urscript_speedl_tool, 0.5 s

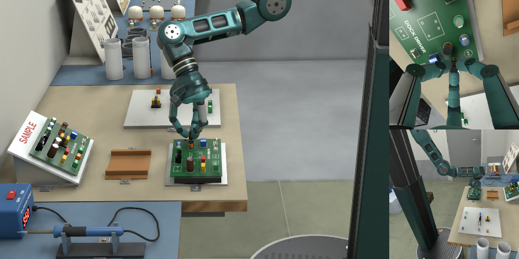R -24 707 1464, 0 100 0, -63 0 78, 9, tips 0 -13 152, 11 6 152, -11 6 152. Base. Camera 749, -1 43 90, 100 2 0

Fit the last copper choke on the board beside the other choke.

speedl(in_tool([0.001, 0.001, 0.014, -0.04, -0.01, 0.00]), a=5)
rq_move(255)
set_thumb([0.000, 0.000, 0.000])
set_index([0.000, 0.000, 0.000])
set_middle([0.000, 0.000, 0.000])
set_base([0.000, 0.000, 0.000])
